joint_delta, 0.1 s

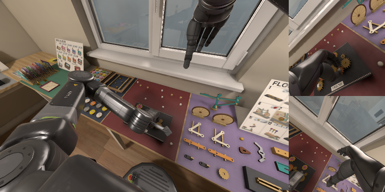R joints 116 9 -65 93 75 -113 77, 436 29 432, 0 0 -100, 100 0 0, 96, tips 15 -12 123, 21 106 124, 4 106 125, -13 107 122, -28 104 102. L joints 83 40 -106 138 30 -87 101, 354 104 60, 0 0 -100, -100 7 0, 20, tips 15 -30 124, 24 -64 125, 6 -64 126, -10 -40 66, -22 -39 59. Torso joints 249. Camera 107 35 574, 61 29 -74, 40 -92 -3

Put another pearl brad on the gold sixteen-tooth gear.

R500501500501500500500500 L487411514492515434546501t500501500i500499500m500500500r500500500l501500500
